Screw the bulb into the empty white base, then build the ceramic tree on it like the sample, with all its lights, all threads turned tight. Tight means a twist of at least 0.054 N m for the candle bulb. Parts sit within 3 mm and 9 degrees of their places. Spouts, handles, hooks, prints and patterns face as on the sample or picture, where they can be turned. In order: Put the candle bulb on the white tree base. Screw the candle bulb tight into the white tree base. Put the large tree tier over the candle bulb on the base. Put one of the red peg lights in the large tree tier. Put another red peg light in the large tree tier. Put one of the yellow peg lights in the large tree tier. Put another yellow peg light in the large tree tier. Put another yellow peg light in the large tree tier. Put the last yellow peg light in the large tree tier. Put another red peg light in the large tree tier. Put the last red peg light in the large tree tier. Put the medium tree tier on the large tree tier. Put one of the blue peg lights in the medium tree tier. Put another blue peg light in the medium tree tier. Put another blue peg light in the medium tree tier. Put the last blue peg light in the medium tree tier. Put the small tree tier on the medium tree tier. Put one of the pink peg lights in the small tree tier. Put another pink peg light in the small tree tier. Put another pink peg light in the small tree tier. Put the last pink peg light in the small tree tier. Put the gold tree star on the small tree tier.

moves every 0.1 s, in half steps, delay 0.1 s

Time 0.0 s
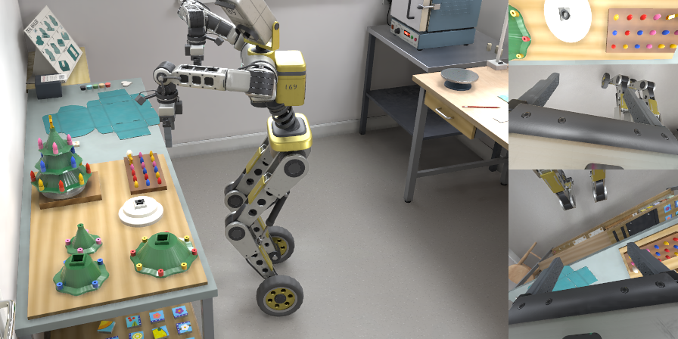C531 R450711783500600500506500400110e437669853 L435723684500600500494500600110e506672675

hold
R500494500 L500494500
R500480500e500482500 L500480500e500482500
R500464500e500464500 L500464500e500464500
R500454500e500454500 L500452500e500454500
R500452500e502454500 L500452500e500454502
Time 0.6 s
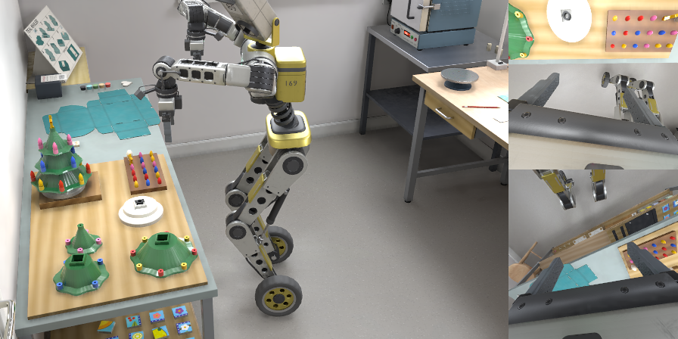C531 R450705783500600500506500400110e437665853 L435717684500600500494500600110e506668675

R500454500e502458500 L500456500e500456502
R500466500e498464500 L500466500e500464498
R500484500e496476500 L500482500e500476496
hold
hold
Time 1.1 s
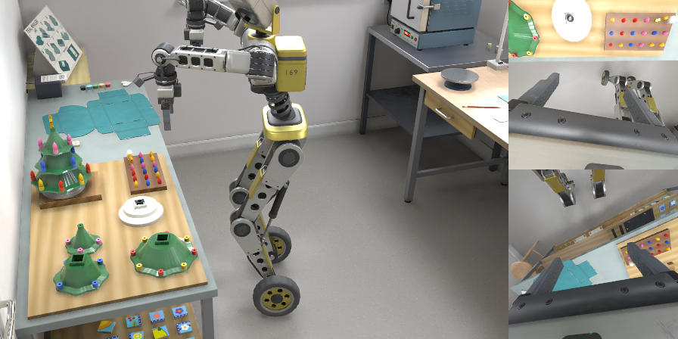C531 R450696783500600500506500400110e437654853 L435708684500600500494500600110e506657675

hold
hold
hold
B500500503
B500500508
B500500515
